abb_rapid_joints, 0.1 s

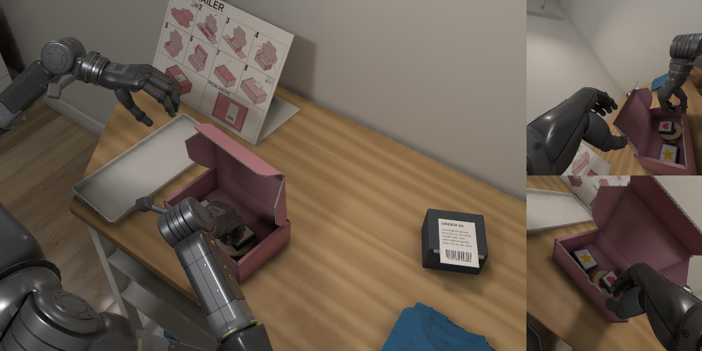R joints 38 34 -58 125 22 -85 52, 398 -75 93, 2 2 -100, 96 28 2, 12, tips 16 33 124, 19 61 125, 6 59 125, -13 55 122, -27 57 109. L joints 31 40 -13 114 89 -62 -25, 455 132 275, 23 -53 -82, -41 71 -58, 55, tips 15 -11 125, 21 -80 126, 5 -81 125, -12 -81 122, -28 -83 109. Torso joints 333. Base. Camera -38 -626 1047, 49 46 -74, 68 -73 -1
T_ROB_R: MoveAbsJ [38.4,34.4,-58.3,125.1,22.2,-85.3,52.3], vmax, fine, tool0;
T_ROB_R: g_MoveTo 11.7;
T_ROB_R: Set_thumb [15.8,33.3,124.4];
T_ROB_R: Set_index [18.9,61.4,125.0];
T_ROB_R: Set_middle [5.7,58.7,125.1];
T_ROB_R: Set_ring [-12.6,55.2,121.6];
T_ROB_R: Set_little [-27.3,57.4,109.5];
T_ROB_L: MoveAbsJ [30.8,40.4,-13.4,113.9,89.0,-61.5,-25.0], vmax, fine, tool0;
T_ROB_L: g_MoveTo 54.8;
T_ROB_L: Set_thumb [15.1,-10.7,124.9];
T_ROB_L: Set_index [21.3,-80.5,125.8];
T_ROB_L: Set_middle [4.5,-80.7,125.4];
T_ROB_L: Set_ring [-12.2,-81.1,121.9];
T_ROB_L: Set_little [-27.6,-82.9,109.2];
Set_torso [333.1];
Set_base [0.0,0.0,0.0];

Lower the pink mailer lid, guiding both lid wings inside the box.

T_ROB_R: MoveAbsJ [37.3,43.5,-54.0,130.0,27.1,-74.5,46.7], vmax, fine, tool0;
T_ROB_R: g_MoveTo 41.1;
T_ROB_R: Set_thumb [15.3,15.6,124.4];
T_ROB_R: Set_index [19.9,78.5,125.0];
T_ROB_R: Set_middle [4.8,73.1,125.2];
T_ROB_R: Set_ring [-12.2,75.4,121.9];
T_ROB_R: Set_little [-27.5,77.4,110.0];
T_ROB_L: MoveAbsJ [30.6,36.0,-11.2,101.4,100.3,-63.7,-39.6], vmax, fine, tool0;
T_ROB_L: g_MoveTo 53.8;
T_ROB_L: Set_thumb [15.1,-12.2,124.4];
T_ROB_L: Set_index [21.3,-78.7,125.3];
T_ROB_L: Set_middle [4.5,-80.4,125.3];
T_ROB_L: Set_ring [-12.2,-80.8,121.9];
T_ROB_L: Set_little [-27.7,-82.6,109.2];
Set_base [0.0,-0.1,0.0];
